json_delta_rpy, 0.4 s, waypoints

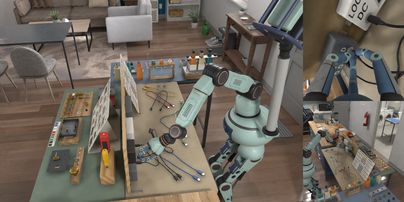R 670 270 940, 78 -5 -63, -63 3 -78, 7, tips 0 -5 144, 14 6 147, -13 6 147. Base. Camera 706 1237 1965, -8 -82 -57, -99 12 -2

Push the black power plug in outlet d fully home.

{"arm": {"position": {"x": -22.6, "y": -0.4, "z": 4.1}, "rotation": {"roll": 0.0, "pitch": 0.0, "yaw": -0.1}, "grip": 0.09, "thumb": {"thumb_x": 0.0, "thumb_y": -7.5, "thumb_z": 1.1}, "index": {"index_x": 1.0, "index_y": 0.9, "index_z": -0.4}, "middle": {"middle_x": -2.3, "middle_y": 1.7, "middle_z": -0.1}}, "base": {"forward": -0.1, "left": 0.0, "turn_left": 0.0}}
